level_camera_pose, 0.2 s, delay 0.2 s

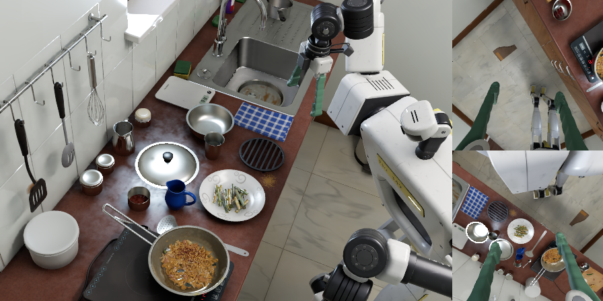R 337 938 1161, 1 100 0, 40 -1 -92, 124. L 333 1103 501, 1 100 1, -40 0 92, 124. Camera 2298, 8 71 70, 99 -12 0
R584735540501600500540499408124 L583776375501600501460500592124

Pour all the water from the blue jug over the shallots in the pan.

R584743540501600500540499408124 L583784375501600501460500592124
